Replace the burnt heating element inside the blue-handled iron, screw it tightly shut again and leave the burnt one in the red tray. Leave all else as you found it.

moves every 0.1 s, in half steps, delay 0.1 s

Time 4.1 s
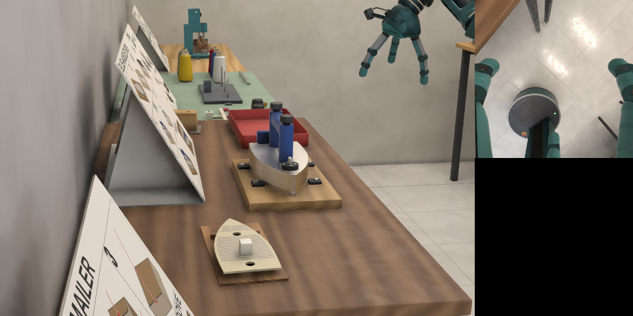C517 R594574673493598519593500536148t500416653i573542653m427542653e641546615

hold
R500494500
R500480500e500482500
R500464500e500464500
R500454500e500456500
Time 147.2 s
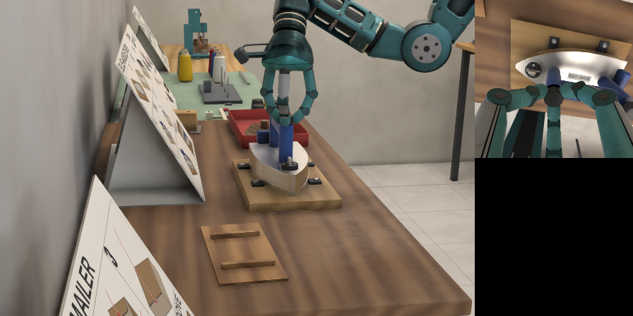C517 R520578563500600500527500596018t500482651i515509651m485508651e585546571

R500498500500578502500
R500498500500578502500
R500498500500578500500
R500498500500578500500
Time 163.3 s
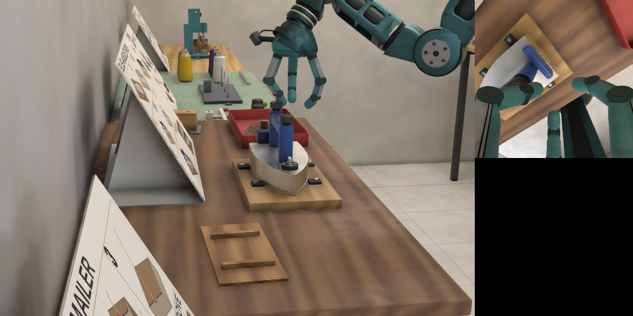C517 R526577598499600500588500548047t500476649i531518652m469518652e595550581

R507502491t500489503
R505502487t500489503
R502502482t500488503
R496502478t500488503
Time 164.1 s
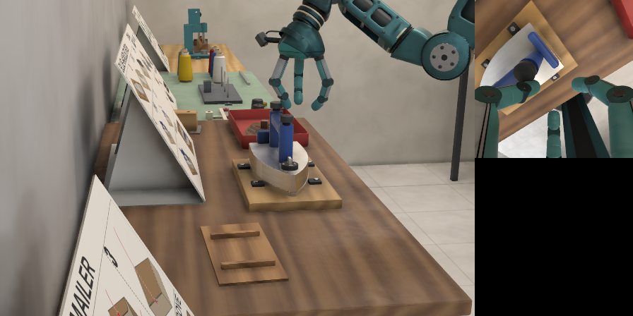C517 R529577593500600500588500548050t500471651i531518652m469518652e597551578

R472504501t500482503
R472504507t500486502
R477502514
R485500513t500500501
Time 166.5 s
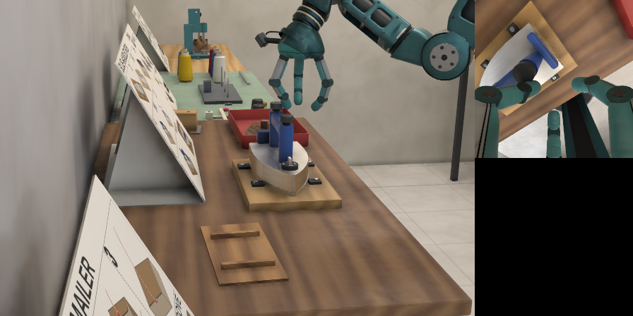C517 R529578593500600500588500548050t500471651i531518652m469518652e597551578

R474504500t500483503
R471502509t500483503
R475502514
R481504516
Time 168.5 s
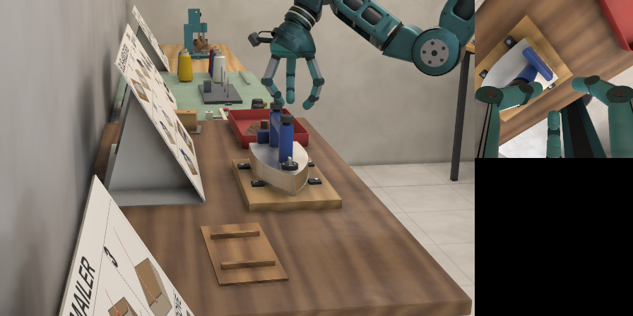C517 R526578598499600500588500548047t500475649i531518652m469518652e595550581

R511502493t500490503
R509502491t500491502
R506502483t500491502
R504502478t500492502
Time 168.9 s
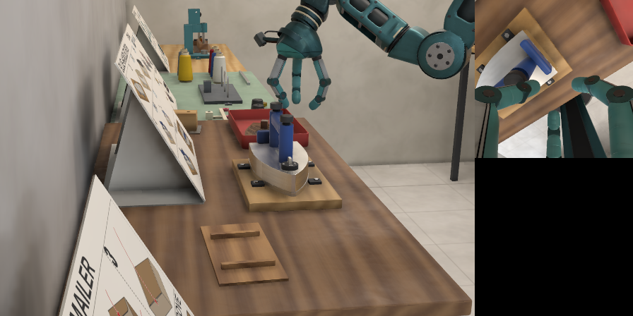C517 R528578597499600500588500548050t500470651i531518652m469518652e597551580

R498502476t500491502
R490502477t500490502
R484502481
R479502488t500489502
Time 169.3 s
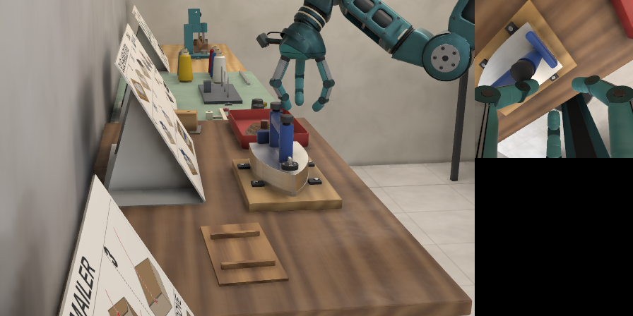C517 R529578593500600500588500548051t500469651i531518652m469518652e598552578

R475500492t500488503
R472500497t500486503
R472502505
R471500511t500489502
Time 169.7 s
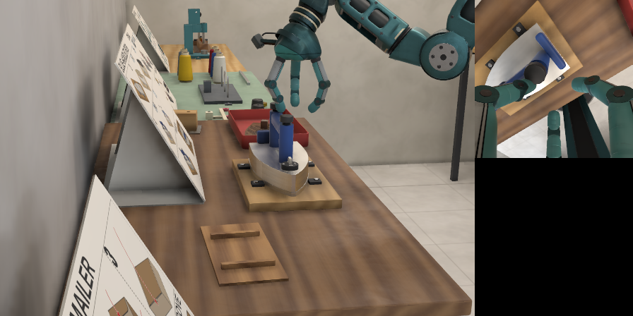C517 R527578590500600500587500549053t500466652i531518652m469518652e596551577

R475500516
R486502517t500503499
R494500517t500507499
R500498516t500508499
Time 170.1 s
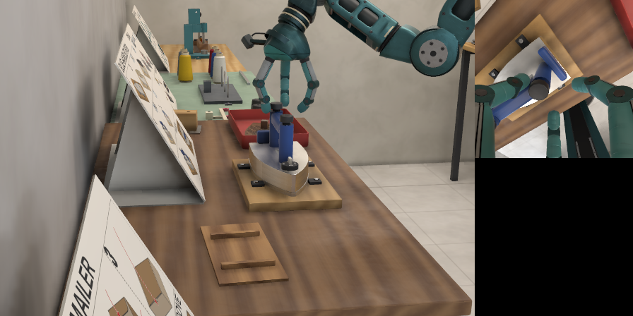C517 R522578593500600500588500548060t500456654i531518652m469518652e593549579

R504498518t500507499
R508500517t500508498
R512502517t500509498
R519500514t500509498
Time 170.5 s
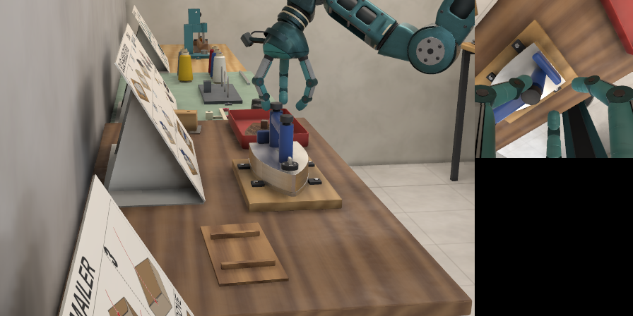C517 R521578597499600500588500548058t500459653i531518652m469518652e592548581

R525500510t500509498
R524500502
R522500494
R519500490
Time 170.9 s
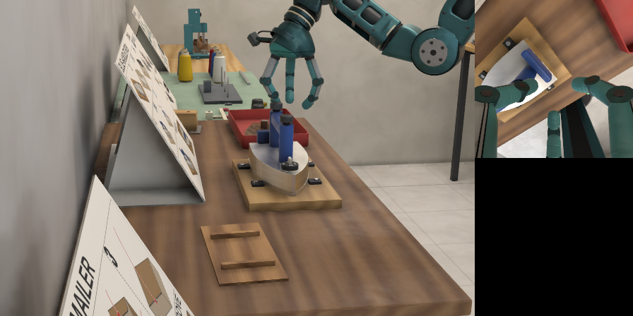C517 R525578600499600500588500548051t500469651i531518652m469518652e594549581

R515502489t500499501
R511500485t500497501
R508500481t500495501
R506500479t500494501
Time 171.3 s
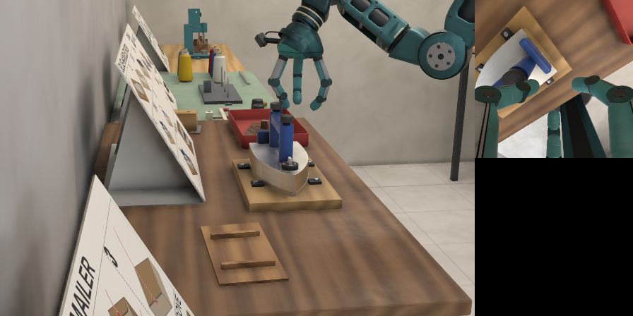C517 R529578597500600500588500548051t500469651i531518652m469518652e597551580

R502500476
R494500476t500495501
R488502477t500496501
R484500479t500497501
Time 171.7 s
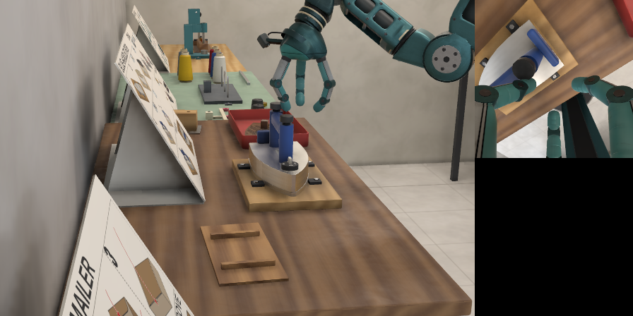C517 R530578592500600500588500548054t500464652i531518652m469518652e598552577

R478500484t500500501
R473500488t500502500
R467500493
R464500501
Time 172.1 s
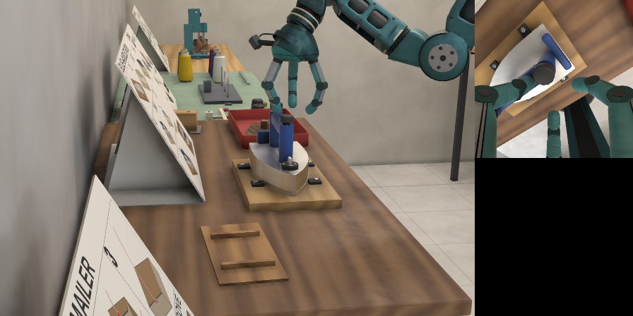C517 R525578588500600500588500548055t500463653i531518652m469518652e595551576

R463500514
R471498517
R487498509
hold
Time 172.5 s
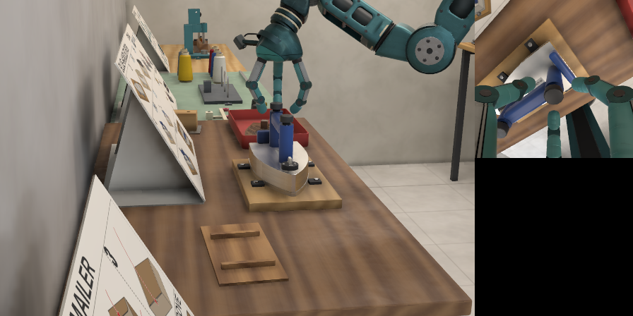C517 R517578590500600500588500548055t500464653i531518652m469518652e590548578

hold
hold
hold
R500502500500482500500t500506499i496497500m504497500
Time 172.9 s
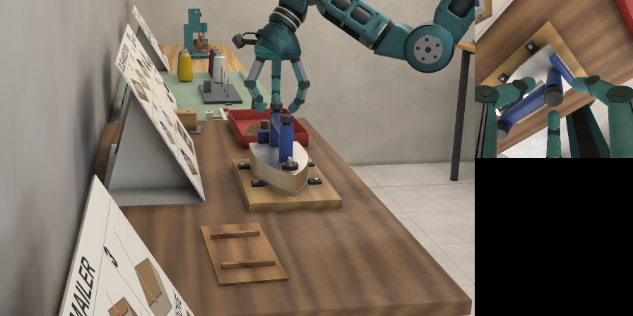C517 R517578590500600500588500548055t500464653i531518652m469518652e589548579

R500500500500462500500t500512499i491495500m509495500
R500500500500450500500t500512500i490494500m510494500
R500500500500444500500t500511500i490494500m510494500
R500500500500442500500t500511500i490494500m510494500
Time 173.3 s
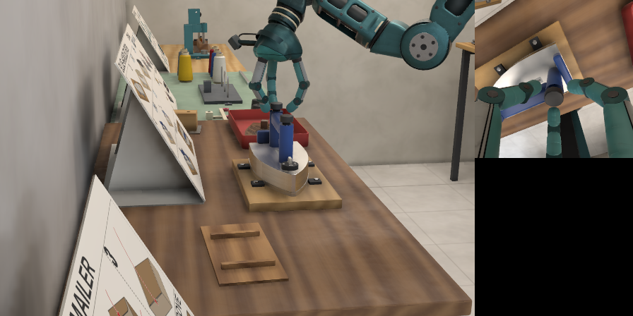C517 R517578590500600500574500568037t500474652i523514652m477514652e587546580

R500498500500444500500t500504499i495497498m505497498
R500498500500450498500t500514493i483490490m517490490
R500500500500458498500t500526484i469482476m531482476
R500498500498476500500t500533477i462478465m538478466
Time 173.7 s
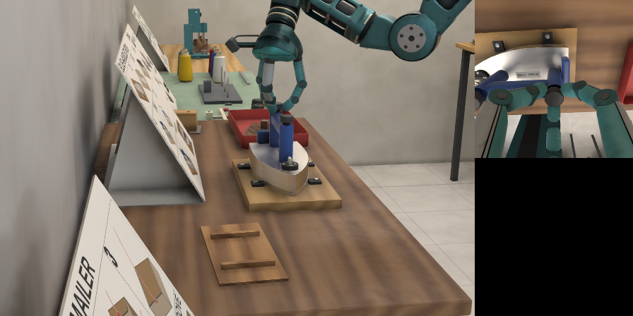C517 R517578590500600500540500592021t500481652i516509652m484509652e582542583

Rt500532478i463478467
R500496502500500500500t500528482i466480472m533481472
R500496502502506500500t500531479i463478467m536479468
R500496502500536500500
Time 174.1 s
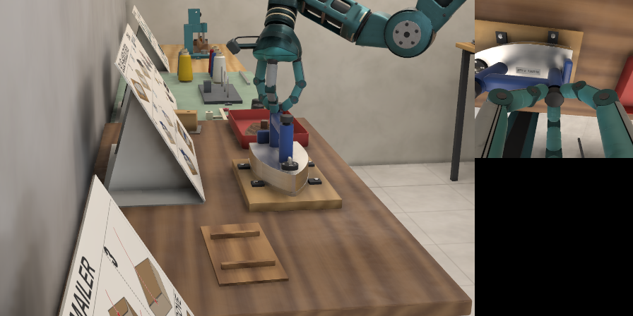C517 R517578590500600500529500596018t500483651i516509651m485509651e581541584

R500496502500568500500
R500496502500582500500t500526484i468481475m532482475
R500496500500586500500t500525485i470482477m530482477
R502496500500586502500t500528482i466480472m534480472
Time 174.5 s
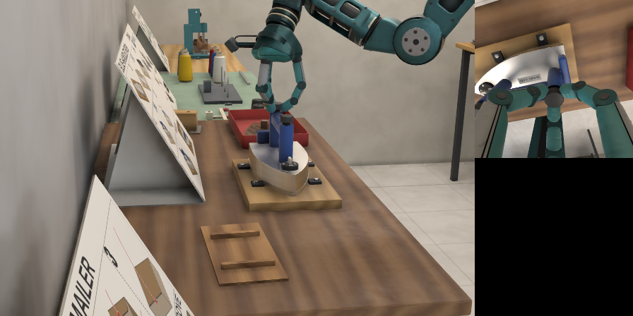C517 R517578590500600500566500575018t500483651i515509651m485509651e586545581

R502496500500586502500t500531479i463478467m537479467
R502496500500586500500
R502496500500580500500
R500496500500552502500i464479468
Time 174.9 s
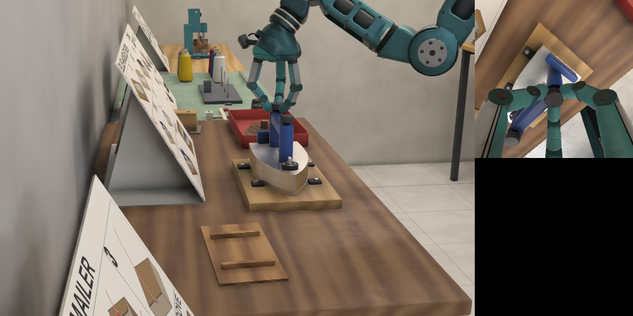C517 R517578590500600500598500521018t500483651i515509651m485509651e591549576

hold
hold
hold
hold
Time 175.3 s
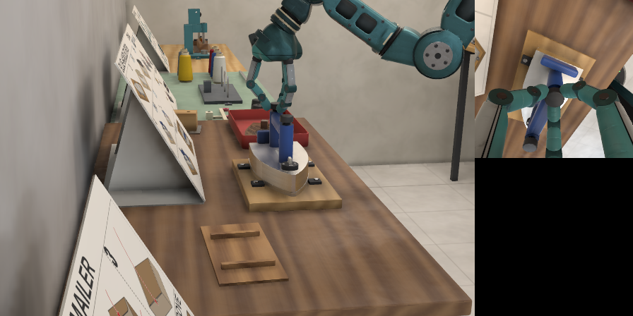C517 R517578590499600500600501500018t500483651i516509651m485509651e592550574

Rt500524486i470482478m529483478
Rt500508496i489493494m511493494
Rt500499500i500500501m500500501
Rt500499500i501500500m499500500
Rt500499499i501501499m499500499
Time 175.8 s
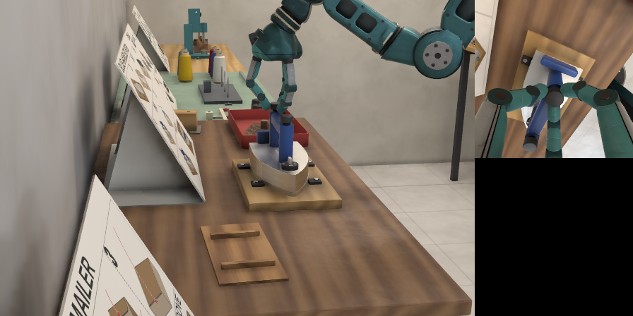C517 R517578590499600500600501499022t500481651i517510652m483510652e592550574

Rt500499499i501501499m499500499
Rt500497499i503502499m498501499
Rt500497500m498501499
R502500500i502501500
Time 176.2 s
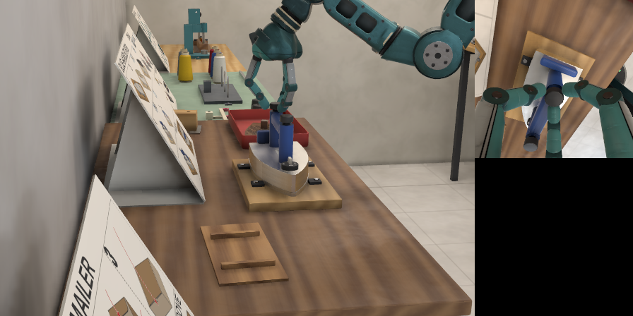C517 R517578590499600500600501498027t500479650i519511651m481511651e592550574

R502500500500500498500t500498501i502501501m497502501
Rt500497502i502501502
Ri502501501
R500500500500494500500t500498501i502501501m498501501
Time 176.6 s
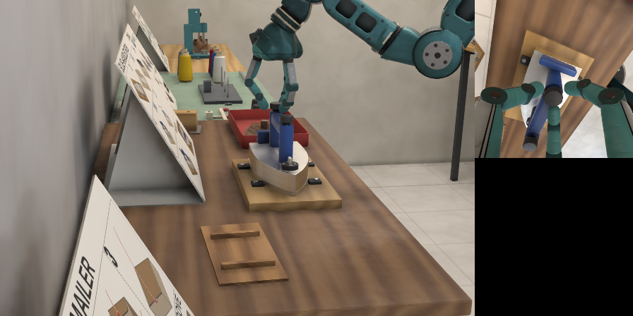C517 R517578590500600500600500498033t500475652i522513652m478512652e592549574

R500500500500464500500
R500500500500432500500t500499500
R500500500500418500500
R500500502500416500500
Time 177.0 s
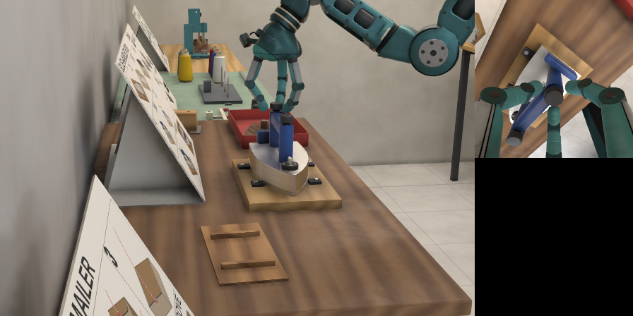C517 R517578590500600500595500532036t500474652i523513652m477513652e591549576

R498500502500416500500
R500500500500416500500
R500500500498416500500
R498500500498422500500
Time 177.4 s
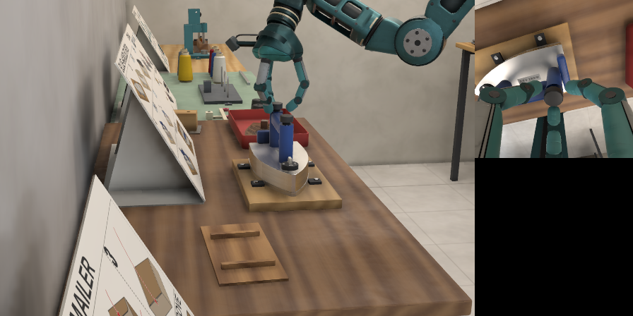C517 R517578590500600501556500583036t500474652i523513652m477513652e585545581

R498498500500454500500
R500498500500484500500
hold
hold
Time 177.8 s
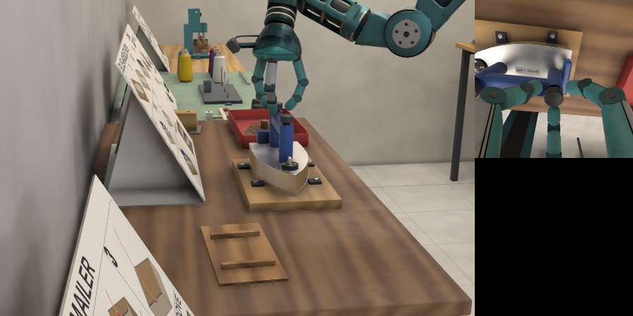C517 R517578590500600500529500596036t500474652i523513653m477513652e581541584

Rt500503500i498499500m502499500
Rt500508500i493496500m507496500
Rt500511500i490494500m510494500
Rt500504499i494496498m506497498
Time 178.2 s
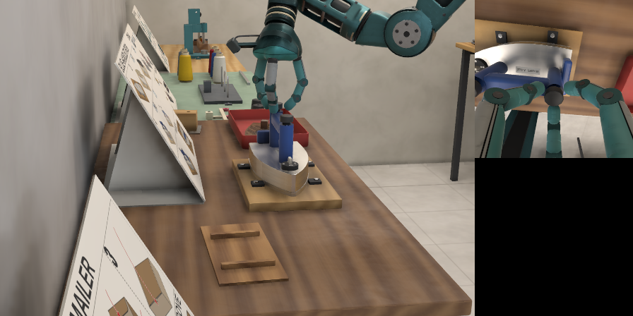C517 R517578590500600500529500596027t500479653i519511653m481511653e581541584

Rt500515492i481489488m518490489
Rt500527483i468481474m531482475
Rt500533477i461478464m538478465
Rt500532478i462478466m537479467
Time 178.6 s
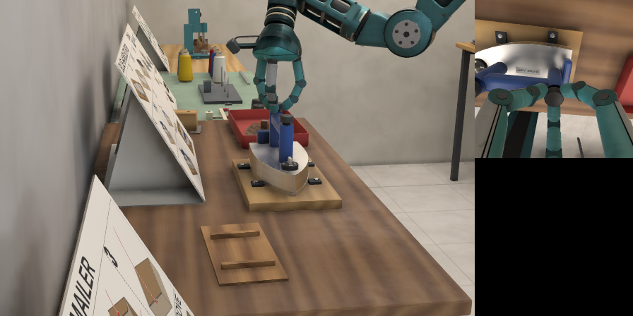C517 R517578590500600500529500596018t500483651i515509651m485509651e581541584

hold
Rt500531479
R500496500500506500500
R500498500500536500500
R500498502500568500500
R502498500500584500500
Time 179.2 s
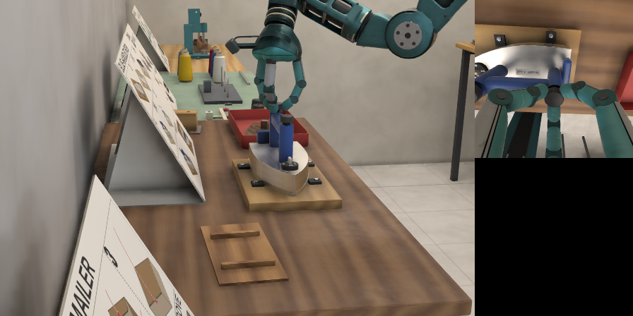C517 R517578590500600500540500592018t500483651i515509651m485509651e582542583

R500498500500588500500
R502498500500588500500
R500498500500588502500
R502500500500588500500
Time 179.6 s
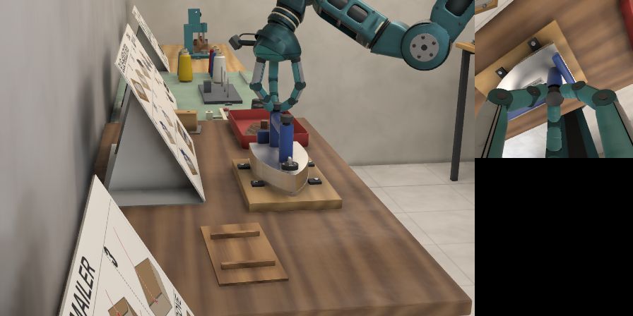C517 R517578590500600500586500551018t500483651i515509651m485509651e589547579

R500500500500584500500
R502500500500554500500
hold
hold
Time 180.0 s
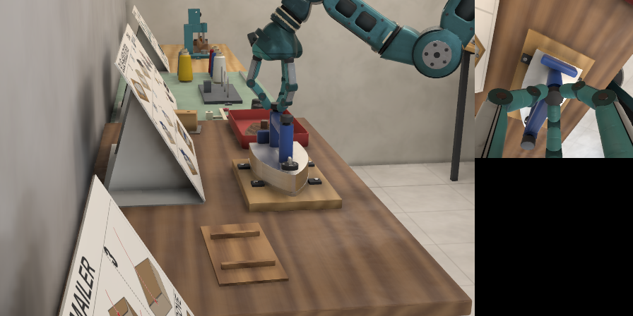C517 R517578590499600499600501501018t500483651i515509651m485509651e592549575

hold
hold
Rt500524486i470482477m529483478
Rt500509496i488493494m511493494
Rt500499500i500500501m500500501
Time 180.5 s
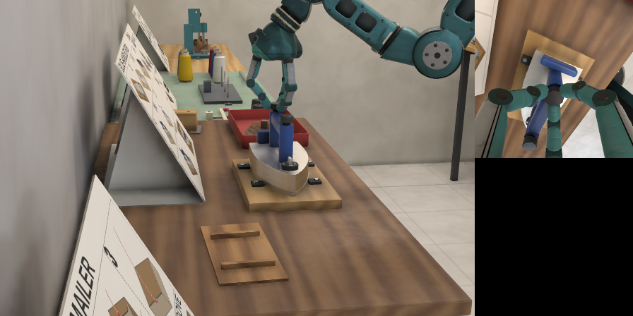C517 R517578590500600500600500500018t500483651i515509651m485509651e592549575

Rt500499500i501500500m499500500
Rt500499500i501500500m499501500
Rt500499499i501501499m499501499
R500502500t500495500i505503500m495503500
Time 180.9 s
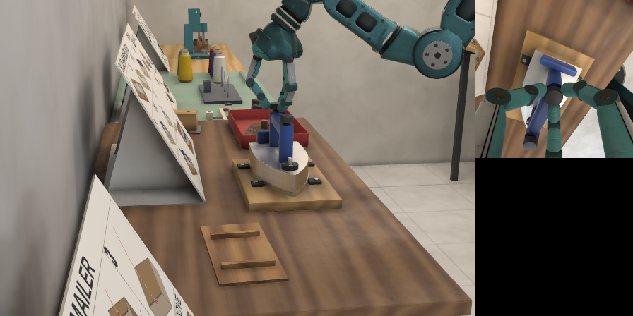C517 R517578590500600500600500498023t500480651i517510652m483510651e592549575

Rt500486500i511506500m488507500
Rt500481501i515509501m484509501
Rt500481501i517510501m483510501
Rt500485501i515509501m486508501
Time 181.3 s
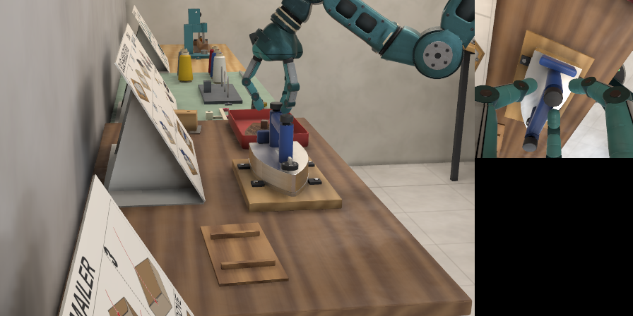C517 R517578590500600500600500498054t500463652i529517652m470517652e592550574

Ri510506500
hold
Rt500499500
hold
hold
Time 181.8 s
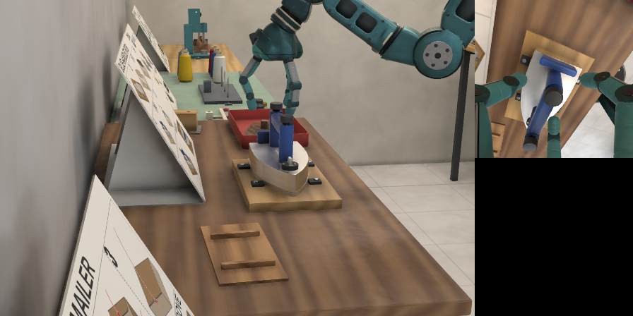C517 R517578590500600500600500498080t500452653i542524653m459524653e592550574

hold
R500496500
R500490500
R502480500500500502500
R504470500503496506500
R512460497506488518500
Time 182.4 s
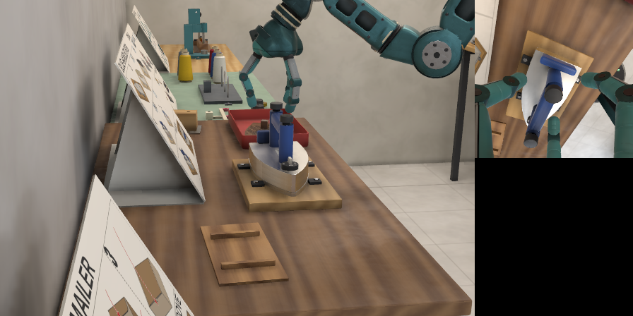C517 R517576590499600500600501498080t500452653i542524653m459524653e592549575

R520456494511478531500
R529458493518468546500
R537460492526460558500
R541464490532458559500
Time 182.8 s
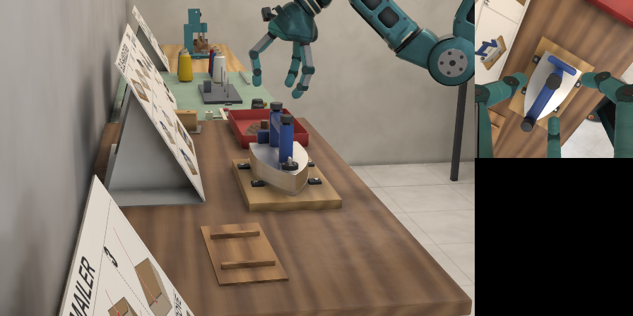C517 R520567590476597507596523515080t500452653i542524653m459524653e602554573

R539468490535462557500
R531474493531470549500
R522480496526478540500
R512488499519486526500
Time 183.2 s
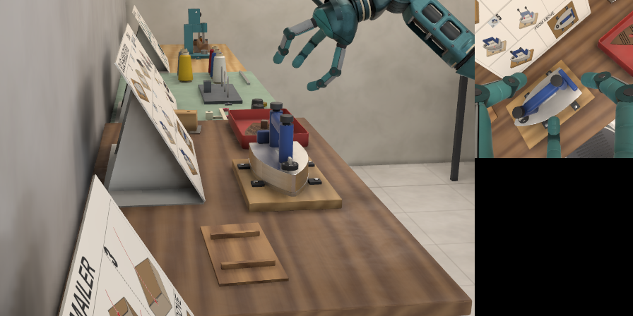C517 R528558588436575516571551549080t500452653i542524653m459524653e628558564

R508494499509494513500
R504498500505498506500
hold
hold
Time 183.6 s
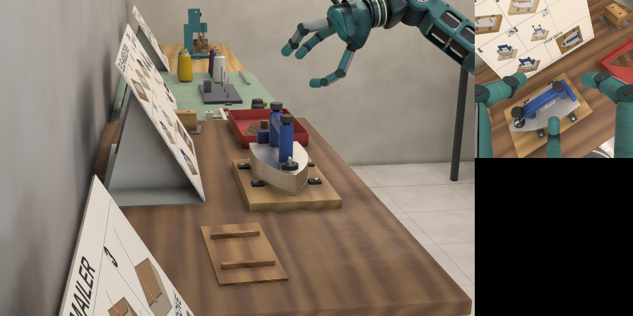C517 R529556588425564518561554558080t500452653i542524653m459524653e636558561

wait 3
R500502498
hold
R500500500
hold
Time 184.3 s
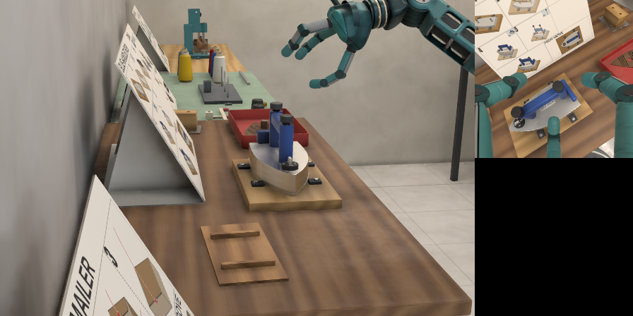C517 R529556587425564518561554558080t500452653i542524653m459524653e636558561

hold
hold
hold
hold
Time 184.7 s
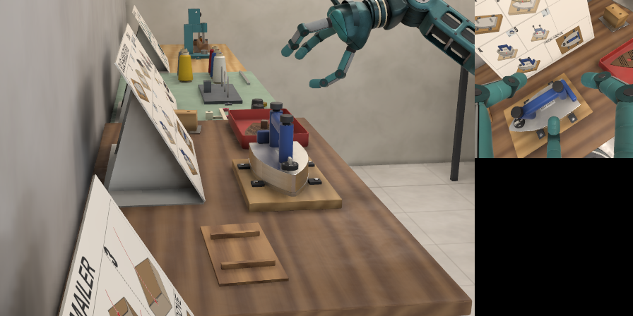C517 R529556587425564518561554558080t500452653i542524653m459524653e636558561

hold
hold
hold
hold
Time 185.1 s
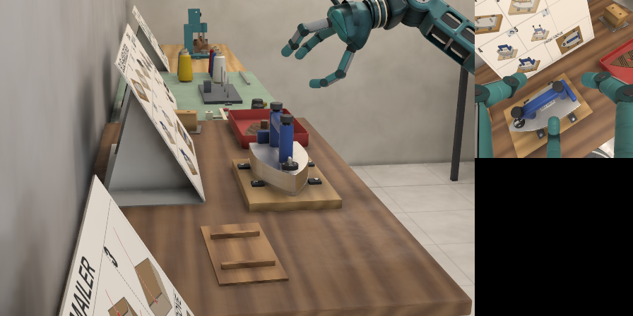C517 R529556587425564518561554558080t500452653i542524653m459524653e636558561

done
